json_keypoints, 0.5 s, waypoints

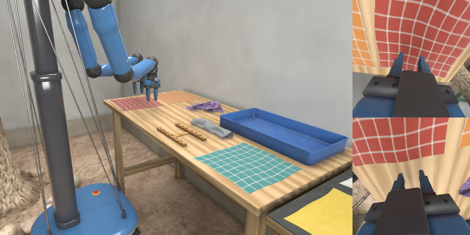R 463 74 64, 0 1 -100, 100 -1 0, 40. L 469 286 65, 0 -1 -100, -100 2 0, 40. Base. Camera -261 -1316 478, 52 79 -32, 84 -54 1
{"right": {"points": [462.2, 73.3, 184.2, 432.5, 74.8, 64.1, 492.5, 74.0, 64.2]}, "left": {"points": [469.4, 287.2, 184.6, 439.2, 286.5, 64.6, 499.3, 285.5, 64.5]}, "base": [0.0, 0.0, 0.000]}

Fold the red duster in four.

{"right": {"points": [430.3, 117.1, 172.3, 402.2, 118.5, 52.3, 458.1, 115.7, 52.2]}, "left": {"points": [444.3, 362.3, 172.0, 416.3, 363.8, 52.2, 471.2, 360.9, 51.9]}, "base": [0.0, 0.2, 0.000]}
